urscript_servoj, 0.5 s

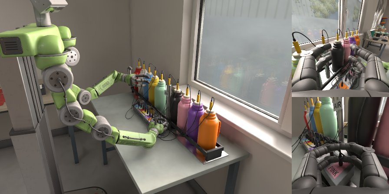R joints -13 9 25 32 128 -56 -17, 622 103 85, 55 83 -1, 83 -55 -2, 0, tips 18 -6 129, 18 4 129, -18 10 129, -18 -10 129. L joints 38 -23 58 72 114 -93 45, 562 262 312, 77 -63 -1, -63 -77 0, 46, tips 19 31 147, 18 -31 147, -18 -31 147, -18 31 146. Torso joints 687. Base. Camera 234 -1089 791, 22 89 -39, 97 -24 -1
servoj([-0.2234, 0.1514, 0.4371, 0.5589, 2.2298, -0.9859, -0.2925]) # right
rq_move(255) # right
set_thumb([0.018, -0.006, 0.129]) # right
set_index([0.018, 0.004, 0.129]) # right
set_middle([-0.018, 0.010, 0.129]) # right
set_ring([-0.018, -0.010, 0.129]) # right
servoj([0.6619, -0.4016, 1.0073, 1.2627, 1.9848, -1.6264, 0.7897]) # left
rq_move(161) # left
set_thumb([0.019, 0.031, 0.147]) # left
set_index([0.018, -0.031, 0.147]) # left
set_middle([-0.018, -0.031, 0.147]) # left
set_ring([-0.018, 0.031, 0.146]) # left
set_torso([0.687])
set_base([0.000, 0.000, 0.0000])

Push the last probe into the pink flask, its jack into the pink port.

servoj([-0.2225, 0.1504, 0.4369, 0.5593, 2.2303, -0.9877, -0.2924]) # right
rq_move(162) # right
set_thumb([0.018, -0.034, 0.131]) # right
set_index([0.018, 0.033, 0.130]) # right
set_middle([-0.018, 0.033, 0.131]) # right
set_ring([-0.018, -0.033, 0.131]) # right
rq_move(160) # left
set_thumb([0.019, 0.030, 0.147]) # left
